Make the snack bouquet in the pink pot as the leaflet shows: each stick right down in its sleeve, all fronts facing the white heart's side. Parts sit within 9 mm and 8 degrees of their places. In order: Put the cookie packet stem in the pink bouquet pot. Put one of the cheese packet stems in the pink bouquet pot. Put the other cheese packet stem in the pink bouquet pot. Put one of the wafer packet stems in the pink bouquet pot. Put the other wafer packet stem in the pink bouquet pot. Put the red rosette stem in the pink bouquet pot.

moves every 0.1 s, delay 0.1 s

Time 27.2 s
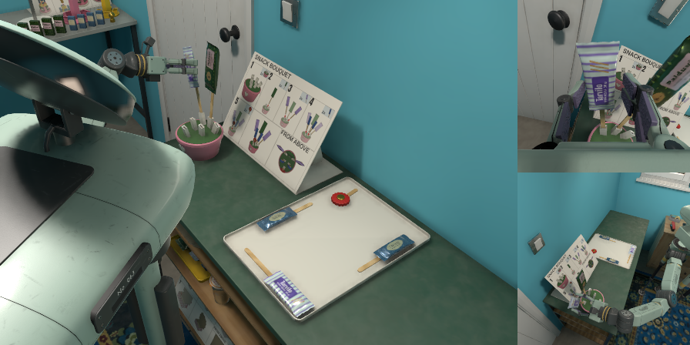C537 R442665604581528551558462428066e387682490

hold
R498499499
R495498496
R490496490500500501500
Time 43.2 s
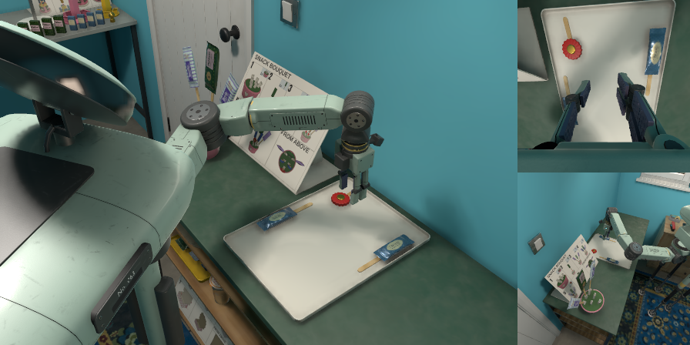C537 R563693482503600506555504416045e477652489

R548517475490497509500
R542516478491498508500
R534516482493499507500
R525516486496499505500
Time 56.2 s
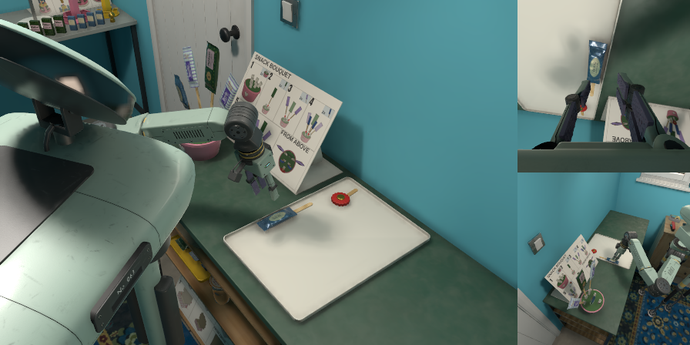C537 R506702492521597515436502576044e407665499

R510512493500510504500
R504509498
R502506500
hold
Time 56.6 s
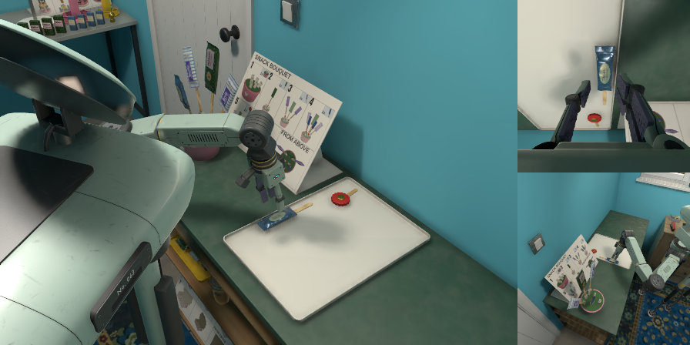C537 R509706490519597513443500582044e411666500

R500501501
Re501503500
hold
hold
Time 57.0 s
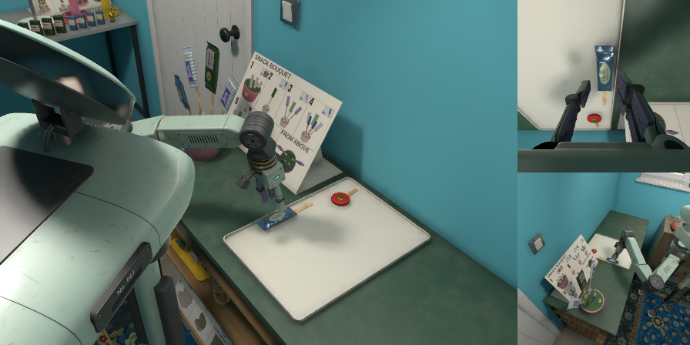C537 R509706490519597513443500582044e411667500

hold
R500503500
R501506501
R503513502
R504518503500499501500
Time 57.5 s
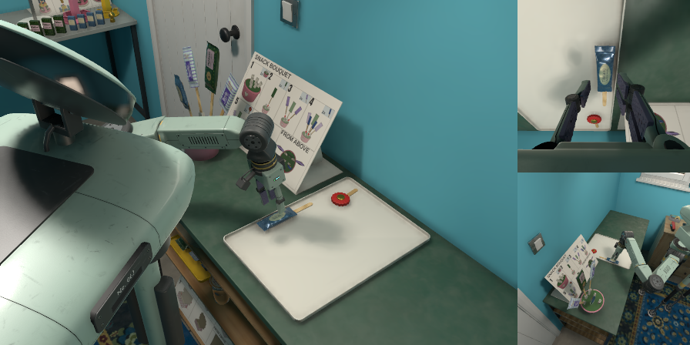C537 R509708490519597513442500582044e411668501

R504518503
R503516502
R501513501
R500511500
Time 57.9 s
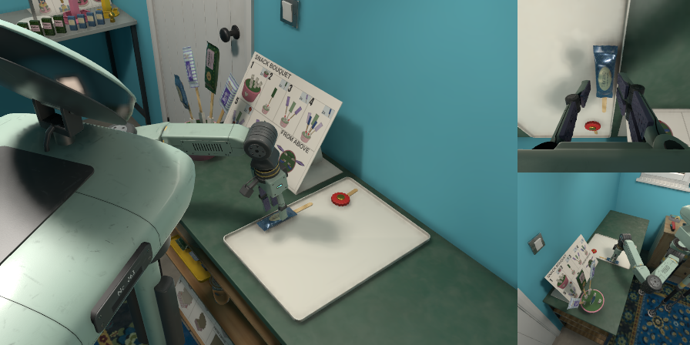C537 R511715491518598513442500581044e412671501

R500508500
R500504500
R501501498
R502500497
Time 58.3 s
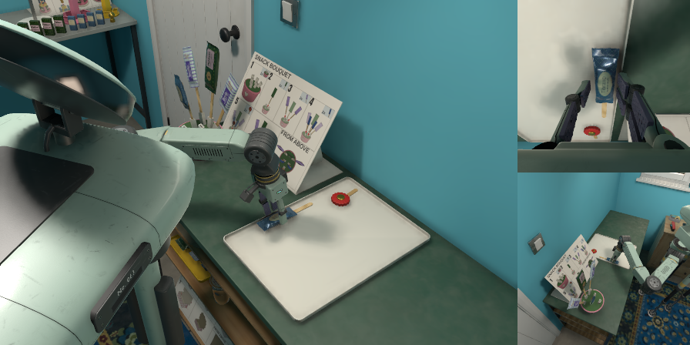C537 R511718491518598513442500581044e412672501

R503500496
R504500496
R503501497
R501502499
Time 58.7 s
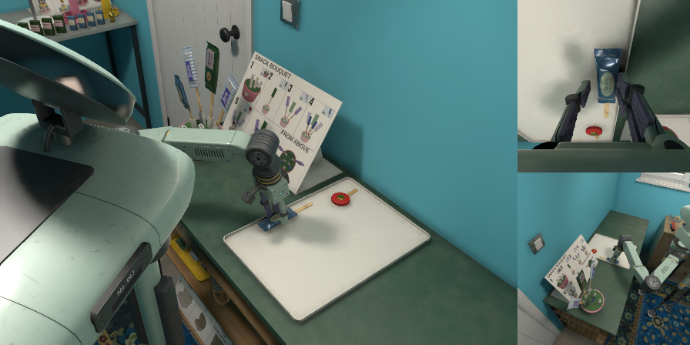C537 R512718489518598513442500581044e414672501

R500504499
R500506499
R500506500
R499504501
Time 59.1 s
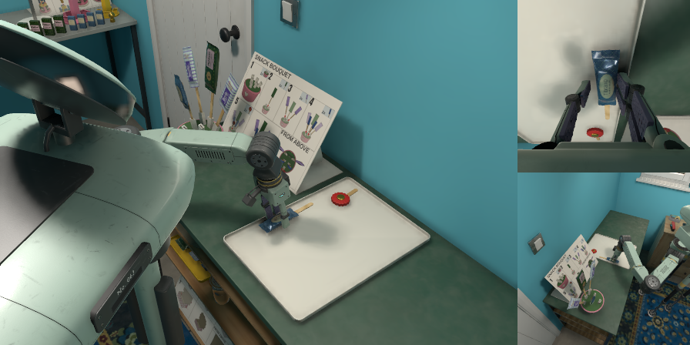C537 R512720489518598513442500581044e414673501

hold
R500500500
R500500500500500500460
R500500500500500500460
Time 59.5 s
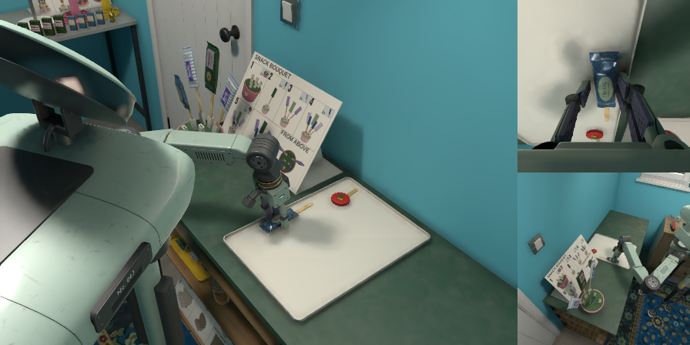C537 R512721489518598513442500581044e414673501

R500500500500500500460
R500500500500500500460
hold
R500500500
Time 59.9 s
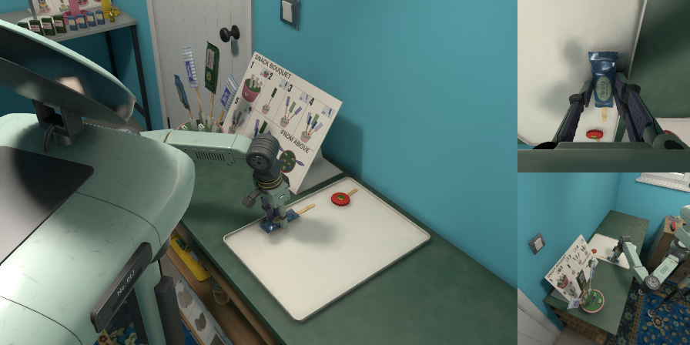C537 R512721489518598513442500581036e414673501

hold
hold
R500495500
R499488500500499499500e498500500
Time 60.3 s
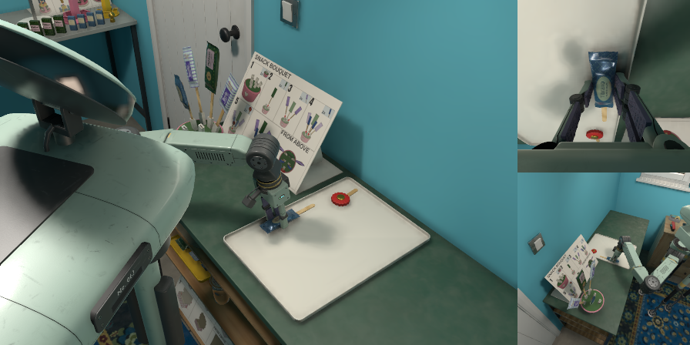C537 R512720489518598513442500581035e414673501

R496475502500496497500
R491464504500492495500
R481457509500483490500
R472459513500475484500
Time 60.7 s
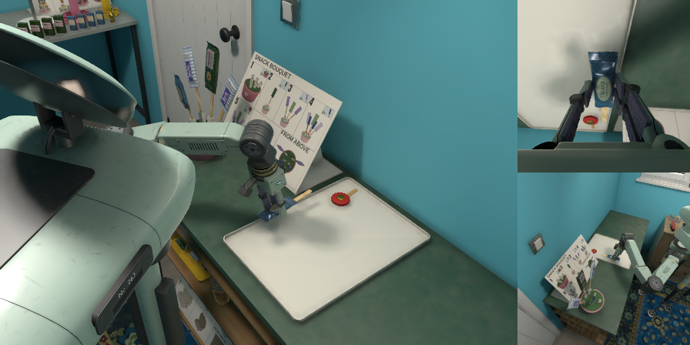C537 R508706491524596516431505573035e407669499

R468462519498471480500
R468466523496469478500e450518475
R468471527494467477500e454524473
R469474530493466476500e459528472
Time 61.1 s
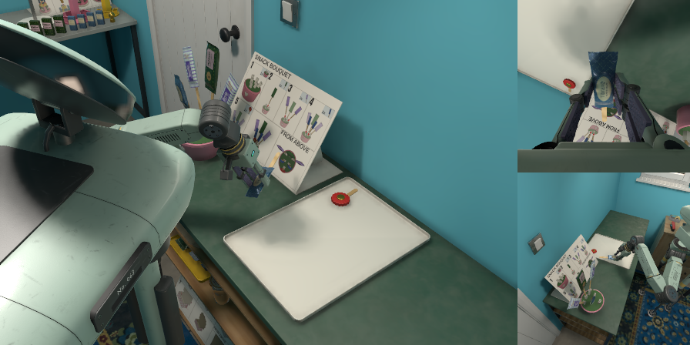C537 R494691501543586527412533534035e385675489

R470477533490467475500
R471477537489467473500
R471480538487468472500
R472481538486469471500
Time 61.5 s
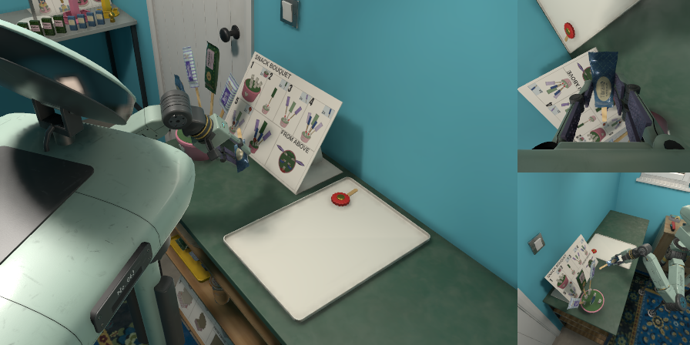C537 R482682516558572538428567484035e373689478

R473482538485471470500
R472482540483472468500
R472483540482474467500
R472483540481476466500
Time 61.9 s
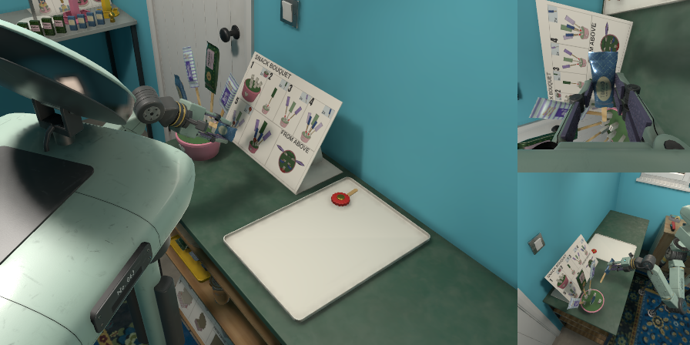C537 R471674533569554548477580444035e371703470

R472484540481478465500e511533491
R473485540481480465500
R473485541479482463500
R473486539479485464500
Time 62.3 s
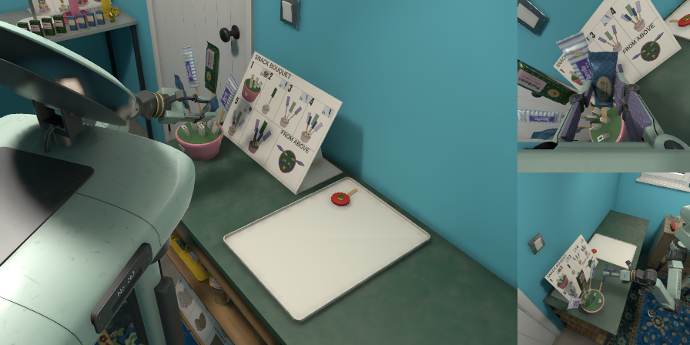C537 R459667550576532557534555424035e376715467

R477490534482488468500
R481494528486491473500
R490499517492495483500
R496503507497498493500
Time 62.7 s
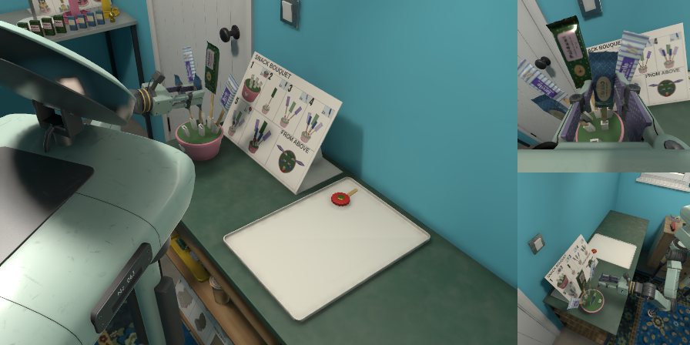C537 R451664562577515561559519421035e380721467

R499504502
hold
hold
hold
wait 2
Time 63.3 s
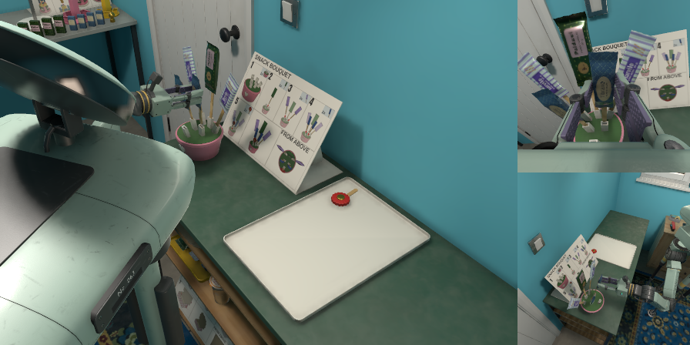C537 R451665563577515562559518421035e381722466

hold
R500502501
R501503501499500500500
R501505502
R501507502
R500512502
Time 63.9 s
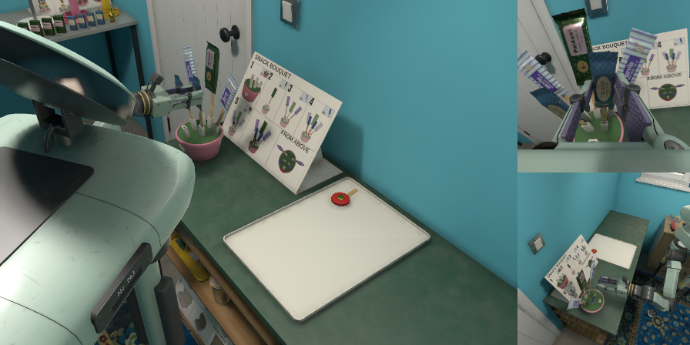C537 R451667563577515562559517421035e381722466

R499515502
R499517503
R499516503
R500512502
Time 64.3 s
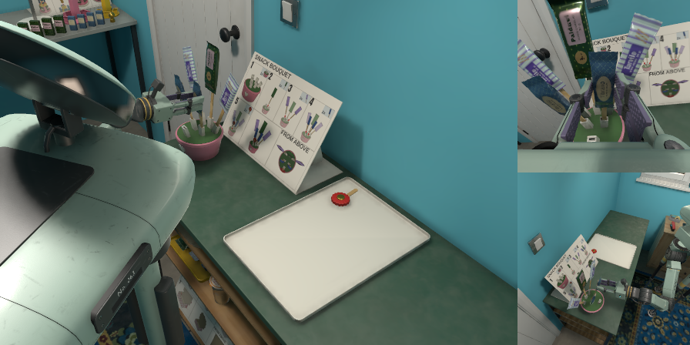C537 R451673564577515562559517421035e383727464

R500508501
hold
hold
hold
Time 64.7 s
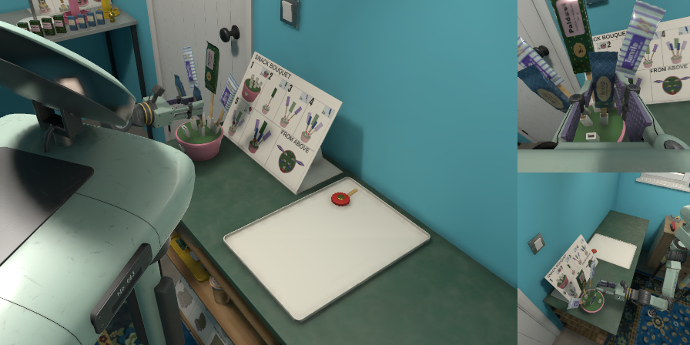C537 R451675565577514562559517421035e384728463

R500503501499500500517
hold
R501502501
hold
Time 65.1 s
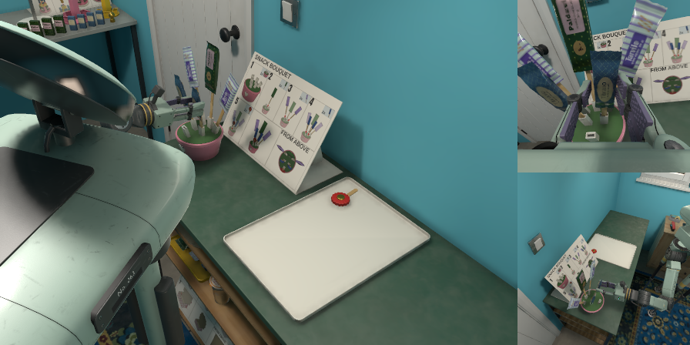C537 R451676565577515562559517421048e384728463

hold
hold
R498499498
R494498495
R490498489501500502500
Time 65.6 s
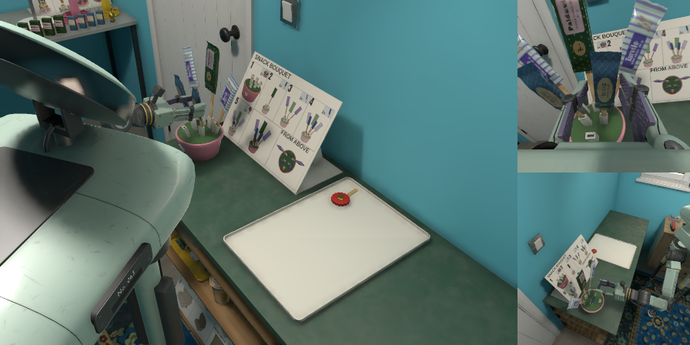C537 R450676564577515562559517421053e383728462

R488498481502501504500
R495500473505502510500
R509503466509504519500
R523506461512506526516
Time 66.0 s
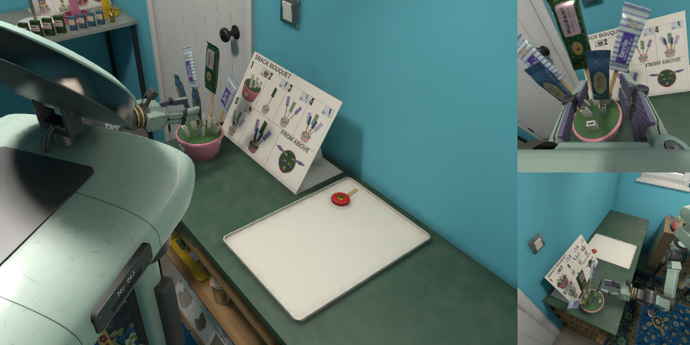C537 R447676555577520561556527422053e380729458

R534509459515509531500
R541510461515512533500
R545511463515514534500
R547510467514516533500
